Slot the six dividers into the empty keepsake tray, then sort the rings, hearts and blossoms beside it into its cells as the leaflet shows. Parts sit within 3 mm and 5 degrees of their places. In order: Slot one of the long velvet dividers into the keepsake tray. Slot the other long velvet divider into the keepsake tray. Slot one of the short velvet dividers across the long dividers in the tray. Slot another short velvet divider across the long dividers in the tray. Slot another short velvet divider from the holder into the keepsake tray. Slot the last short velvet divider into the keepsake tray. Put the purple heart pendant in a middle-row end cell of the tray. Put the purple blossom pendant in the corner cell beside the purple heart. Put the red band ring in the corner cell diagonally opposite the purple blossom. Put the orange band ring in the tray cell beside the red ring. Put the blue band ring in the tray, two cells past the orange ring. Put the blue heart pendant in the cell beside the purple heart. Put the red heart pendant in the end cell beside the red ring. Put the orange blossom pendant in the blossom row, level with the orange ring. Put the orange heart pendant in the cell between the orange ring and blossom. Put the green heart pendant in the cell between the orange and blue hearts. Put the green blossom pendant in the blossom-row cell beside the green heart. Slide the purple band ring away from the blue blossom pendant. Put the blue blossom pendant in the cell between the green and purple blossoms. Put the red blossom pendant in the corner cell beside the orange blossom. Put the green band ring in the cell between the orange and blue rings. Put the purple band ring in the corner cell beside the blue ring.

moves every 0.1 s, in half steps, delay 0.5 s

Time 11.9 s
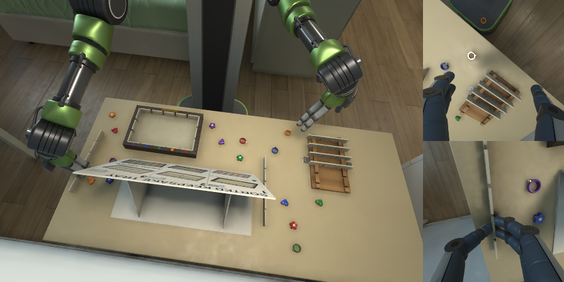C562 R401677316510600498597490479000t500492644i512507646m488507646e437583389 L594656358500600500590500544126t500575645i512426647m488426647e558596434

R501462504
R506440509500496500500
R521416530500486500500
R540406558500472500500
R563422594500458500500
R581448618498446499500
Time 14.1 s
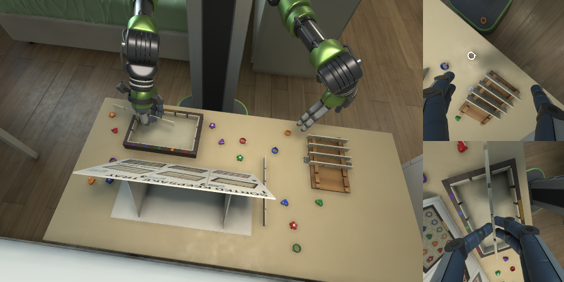C562 R462658354506599511527488596000t500492644i512507646m488507646e449596450 L594656358500600500590500544126t500575645i512426647m488426647e558596434

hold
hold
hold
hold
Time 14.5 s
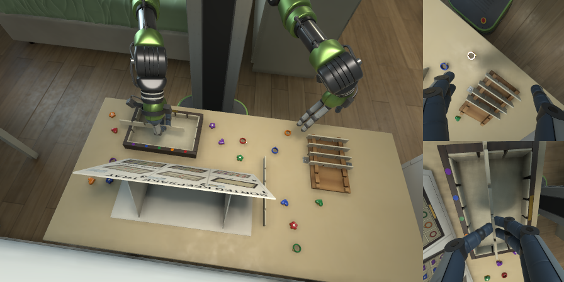C562 R466664352506599511514488598000t500492644i512507646m488507646e449596447 L594656358500600500590500544126t500575645i512426647m488426647e558596434

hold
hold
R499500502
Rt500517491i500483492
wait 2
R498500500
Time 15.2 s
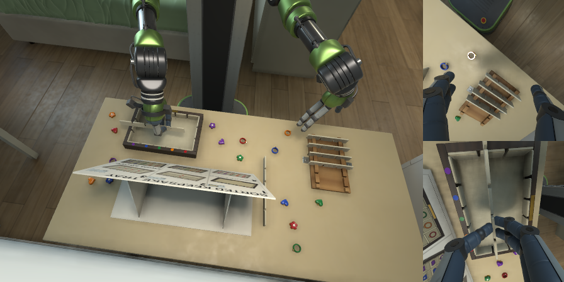C562 R466665352507599511514488598000t500492644i512507646m488507646e449596447 L594656358500600500590500544126t500575645i512426647m488426647e558596434

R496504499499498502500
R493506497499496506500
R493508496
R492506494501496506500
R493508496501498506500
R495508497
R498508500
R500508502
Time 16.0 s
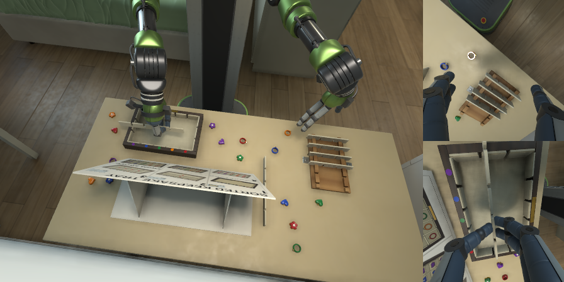C562 R465666351505599511514488598000t500492644i512507646m488507646e449596446 L594656358500600500590500544126t500575645i512426647m488426647e558596434

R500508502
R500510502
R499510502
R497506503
